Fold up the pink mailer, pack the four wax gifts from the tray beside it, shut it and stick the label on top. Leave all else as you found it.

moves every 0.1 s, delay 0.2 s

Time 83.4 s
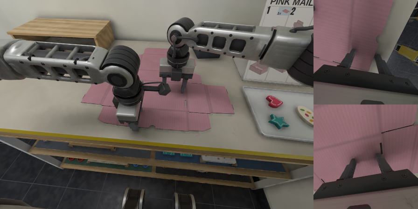C550 R517591344500600500600500490060e574530301 L484590310501599512490512401060e411533306 E505550

L501501505
hold
hold
hold
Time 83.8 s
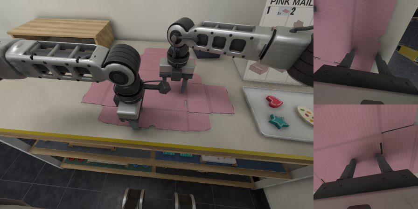C550 R517591344500600500600500490060e574530301 L484590311501599512490512401061e412534306 E505550

L500500504
L500498505
L500497505
L501495504
L501494503
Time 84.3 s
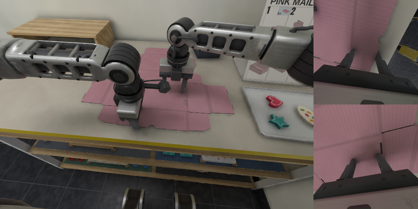C550 R517590344500600500599500490060e574530301 L484590311501599512490512401060e411533306 E505550

L500493501
L500491502
L500491503
L500493503
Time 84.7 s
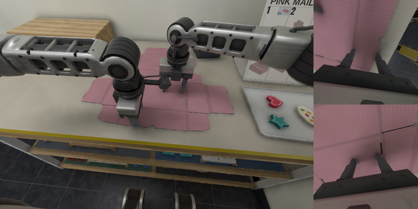C550 R517590344500600500599500490060e574530301 L484587312501599513490513401060e411532306 E505550

L500496502
hold
hold
hold
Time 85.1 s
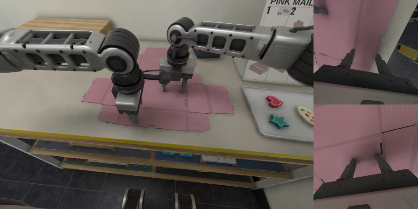C550 R517590344500600500599500490060e574530301 L484584313501599512490513401060e411531306 E505550

R500501501499501500500 L502501501499501500510
R500494503499501500530 L504502501498501500526
R497491509 L506504501497501500500
R493492513500500500538 L508505500
R490498515 L509507498498500500500
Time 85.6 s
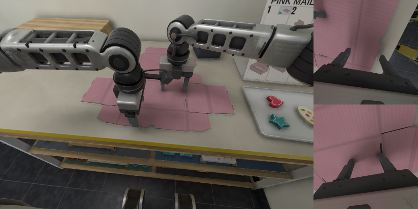C550 R516588346500600499599500489090e573529301 L486585313501599510489510401086e413531306 E505550

R491503515 L509507497498500500500
R495506510 L507507497498500500500
R498507505 L504508499
R499508502 L502507500499500500500e503500501
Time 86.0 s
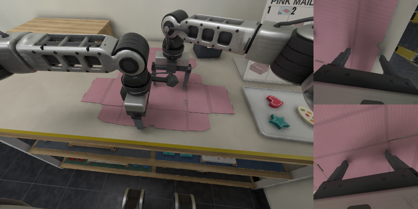C550 R513589351500600499599500489110e565530302 L489588312501600507489507401086e417533308 E505550

R499508501 L501506501
R500508501 L501504502
R500511501 L501504502
L500503502
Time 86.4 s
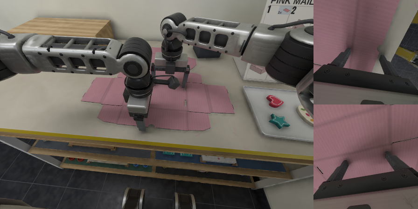C550 R512590352500600500599500489110e565531303 L490590312501600506489506401086e417533308 E505550

hold
hold
L500502502500500500497
L500501502500500500496
hold
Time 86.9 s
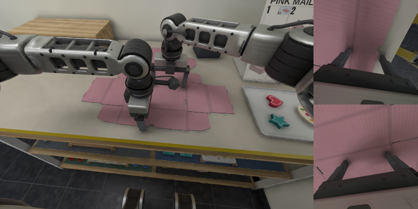C550 R512590352500600500599500489110e565531303 L490590313501600506489506401086e417533309 E505550

L500501502501500500497
hold
L500501501500500500497
hold
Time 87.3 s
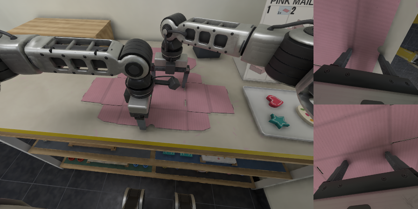C550 R512590352500600500599500489110e565531303 L490590313501600507489507401079e418533309 E505550

L500501502500500500497
hold
L500501502500500500497
hold
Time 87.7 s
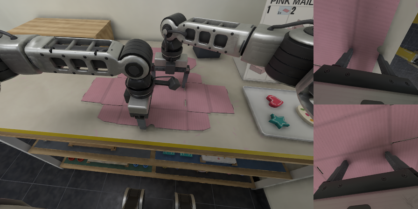C550 R512590352500600500599500489110e565531303 L490590312501600506489506401073e418533309 E505550

R500512500500500500500 L500501503
hold
hold
hold
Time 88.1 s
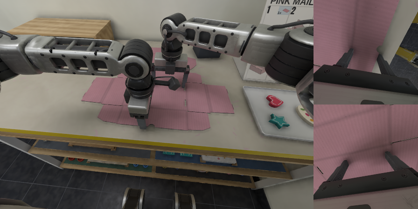C550 R512590352500600500599500489109e565531303 L490591312501600506488506401071e418533309 E505550

hold
L500501503500499500497
hold
L500501504501500500497
hold
L500501504501500500497
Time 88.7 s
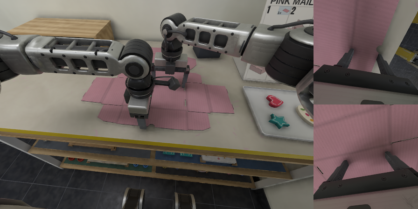C550 R512590352500600500599500489109e565531303 L490591312500600505489505401067e418533309 E505550

hold
L501500505501499499497
hold
L501500506502500500497
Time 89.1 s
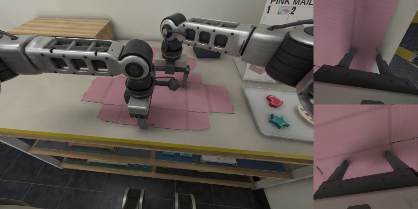C550 R512590353500600501599500489110e565531303 L490591312500600505489505401063e418533309 E505550

hold
hold
L501499506501499499500
L501498506
L501497506
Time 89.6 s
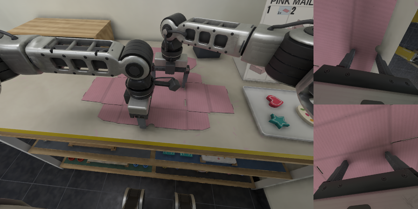C550 R512590353500600501599500489110e565531303 L490591312500600505488505401061e418533309 E505550

L501496506
L501495506
L501496506
hold
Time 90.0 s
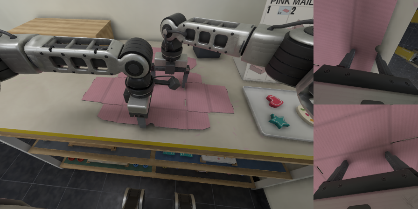C550 R512590353500600501599500489110e565531303 L490589312500600505489505401061e418533309 E505550

hold
L501496506502499499503
L501494506
L500494504501500500497
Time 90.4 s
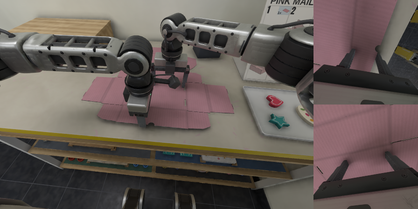C550 R512590353500600501599500489110e565531303 L490589312500600505489505401062e418532309 E505550

L500495503
L500493503500500500497
L501492504
L501491505
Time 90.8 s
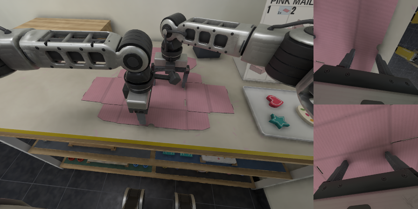C550 R512590353500600501599500489110e565531303 L490586313501600507489507401061e418531309 E505550

L501491505
L501492505
L501492506
L501493507
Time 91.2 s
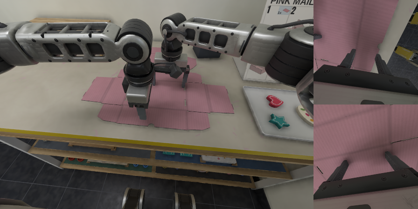C550 R512590353500600501599500489110e565531303 L490582315501600507489507401058e418529309 E505550

L501494506
L500497504
L500499503
hold
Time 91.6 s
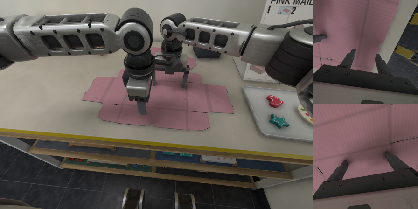C550 R512590353500600501599500489110e565531303 L491578317501600507489507401058e418527309 E505550

hold
R500508499 L499501496501500500505
R500506498 L498502490503500499504
R500505496 L497502487504500499500
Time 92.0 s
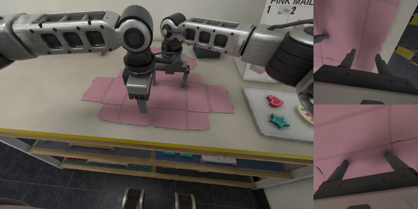C550 R512590352500600501599500489110e565531303 L491578317501600507489507401058e418527309 E505550

R499504492 L498502484504500500500
R499504488 L499502482504500500500
R499504486 L498503479504500500503
R498504485 L497504479504500499500
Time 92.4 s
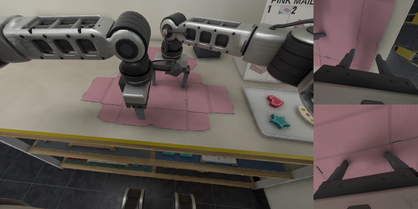C550 R512590350500600500599500489110e566530302 L490579310501599513489513401062e417527308 E505550

R498504484 L497505478504501499500
R498504483 L497506479503500500500e504498501
R498503483 L497507479503500500503
R498504484 L498507481504500500500
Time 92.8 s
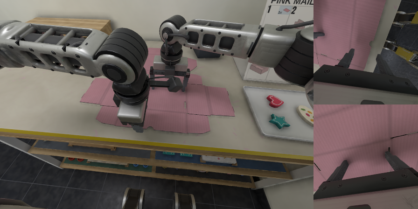C550 R511590345500600501599500489110e570530302 L489581301503598519489519403065e418527308 E505550

R499504484 L498507484504500500500
R499504484 L498509489504500500500
R499504486 L499509493504500499500
R499504488 L500506496
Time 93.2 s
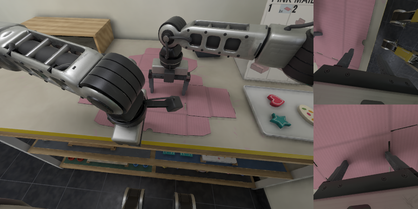C550 R511589338500600501599500489110e573529301 L488583293503597525489525404068e421527310 E505550

R500504490 L500502499500501500504
hold
R500504497 L500500501500500500497
hold
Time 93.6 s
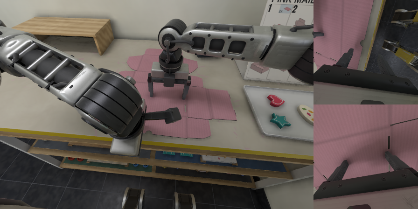C550 R510589334500600500599500489110e574529301 L487585292503596528489528405072e421528310 E505550

L500500500
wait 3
R500506499
R500508499
R500509497
R500509495
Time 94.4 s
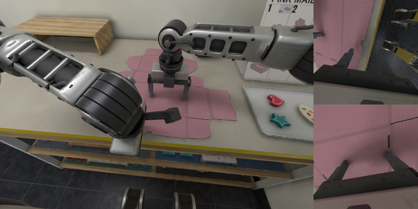C550 R510589334500600500599500489110e574529301 L487585292504596528489528405069e421528310 E505550

R499509493
R499509490
R499509488
R499509488
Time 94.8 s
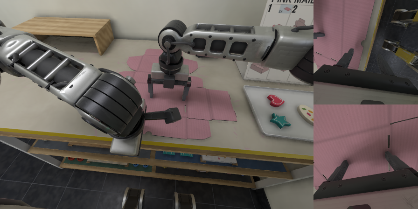C550 R510589333500600501599500489110e574529301 L487585292504596528489528405069e421528310 E505550

R499508488
R499508488
R498508488
R498508488
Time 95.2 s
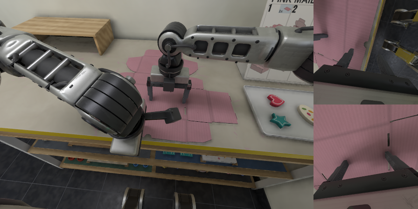C550 R510589329500600501599500489110e576529300 L487585292504596528489528405069e421528310 E505550

R498509488
R499509489
R499509491
R500509491
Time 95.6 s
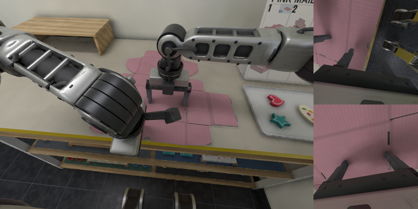C550 R509589326500600501599500489110e576529300 L487585292504596528489528405069e421528310 E505550

R500509493
hold
hold
R500509494
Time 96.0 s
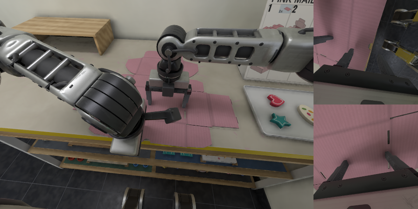C550 R509589325500600501599500489110e577529300 L487585292504596528489528405069e421528310 E505550

R500509492
R500509491498499500500
R500509492498498500500
R500509492499498500500
R499508492499498500500
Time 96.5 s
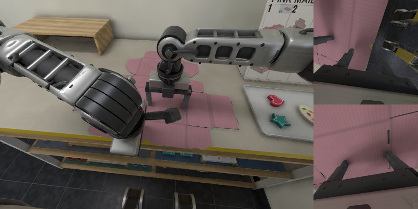C550 R509589324500600501599500489110e577529300 L487585292504596528489528405069e421528310 E505550

R499508491
R499508492499498500500
R499508492
R499508493
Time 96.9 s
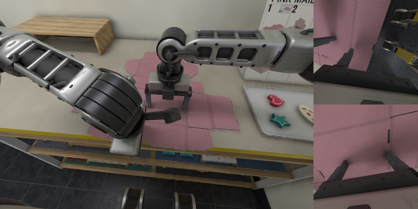C550 R509589321500600501600500491110e577529300 L487585292504596528489528405069e421528310 E505550

R499509496498499500500
R500510498
R500510499
hold
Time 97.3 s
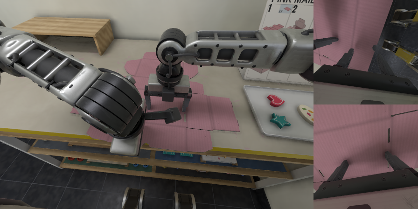C550 R508589320500600501600500492110e577529300 L487585292504596528489528405069e421528310 E505550

hold
L500505503499500500505
L499508505499501500503
L498510505
L498510505
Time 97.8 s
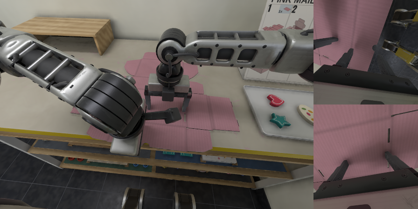C550 R508589320500600500600500492110e577529300 L487586293504596527489527404074e420529310 E505550

L498510506499500500500
L499509506499501500500
L500506507
L501502507
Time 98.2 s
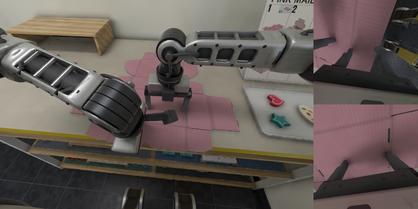C550 R508589320500600500600500492110e577529300 L486590295504596526488527404072e419531309 E505550

L501498506498500500500
L501494504497500500497
L499492503497500501507
L498490504497500501490
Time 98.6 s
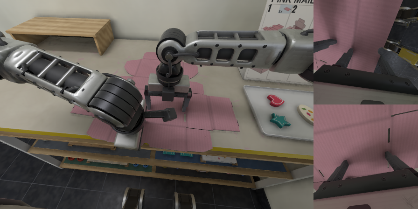C550 R508589321500600500600500492110e577529300 L487591297504597524487524404070e417531309 E505550

L495490503496499501500
L493489504495499500488
L491488504495500501500
L491487505495500501490
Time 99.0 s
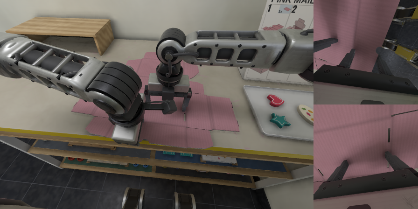C550 R508589321500600500600500492110e577529300 L486587297503598519487519403061e416530308 E505550

L490487507496500501500
R501510498499499500500 L491486509497500500494
L493487512498499500500
L495488513
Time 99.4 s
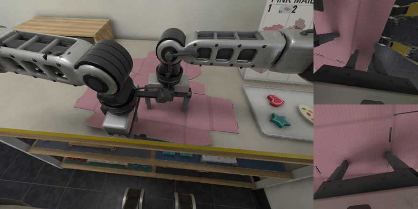C550 R508589321500600501600500492110e577529300 L482582297502599511486511402041e410527305 E505550

L498493507
hold
hold
hold
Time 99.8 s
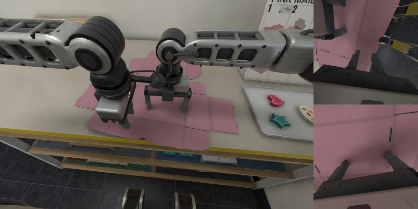C550 R508589321500600501600500492110e577529300 L480577301502600509487509401035e407525304 E505550

R500504499499500500500
R500497501499502500500
R497490506499503500500
R494484514500504500500
R493486519500504500500
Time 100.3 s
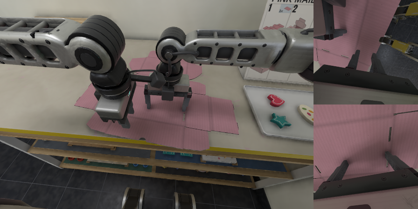C550 R508587321500600499599500490110e576528300 L480577301501600509487509401035e407525303 E505550

R493491522500504500500
R493495523500503500500
R493498522501503500500
R495502519501504500500
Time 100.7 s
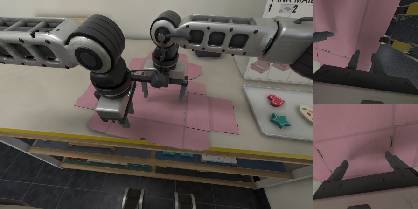C550 R505583330500600499599500484110e571526302 L480577301501600509487509401035e407525303 E505550

R497505516500504500500
R498504509
hold
R500500500501500500500
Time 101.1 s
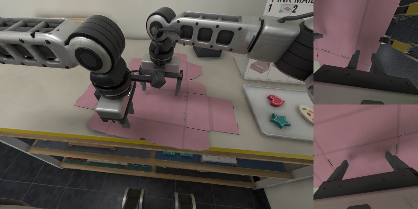C550 R503584337500600499598500479110e566527302 L480577301501600509487509401035e407525303 E505550

hold
hold
R500501502 B499500500
R500501504 B496500500
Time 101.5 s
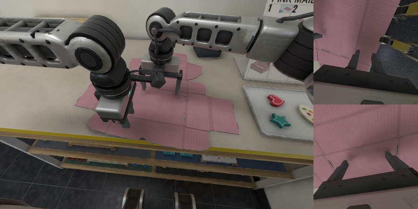C550 R503584337500600500598500479110e566527302 L480577301502600509487509401035e407525303 E505550

R501500506 B493500500
R501500508 B491500500
R501500511 B490500500
R501500513 B488500500
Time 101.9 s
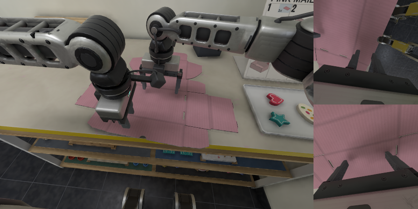C550 R503584340500600500598500479110e565527303 L480577301501600509487509401035e407525303 E505550

R501500514 B486500500
R501500514 B485500501
R501500515 B485500501
R501500515 B485500500
